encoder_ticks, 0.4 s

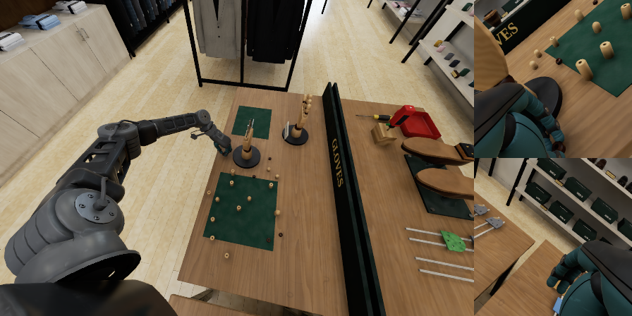R joints 36 106 -28 131 -110 78 -103, 422 -459 1123, 0 1 -100, 76 -65 0, 56, tips 15 11 124, 24 82 125, 6 82 125, -10 41 66. L joints 25 65 -44 60 121 -59 -92, 471 534 764, 1 -2 -100, -53 84 -2, 6, tips 15 -36 124, 24 -60 125, 5 -54 124, -10 -40 61. Torso joints 370. Base. Head 53 56. Camera 203 56 1522, 34 45 -83, 80 -60 0
2461,3251,1727,3534,796,2936,877,56,15,11,124,24,82,125,6,82,125,-10,41,66,2331,2792,1546,2732,3421,1381,1006,6,15,-36,124,24,-60,125,5,-54,124,-10,-40,61,370,0,0,2048,2652,2686

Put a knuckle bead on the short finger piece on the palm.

2461,3251,1728,3533,797,2937,876,56,15,11,124,24,82,126,6,82,125,-10,41,66,2357,2901,1540,2874,3444,1373,1099,0,16,-48,120,22,-51,122,5,-51,122,-10,-42,57,369,0,0,2048,2651,2686
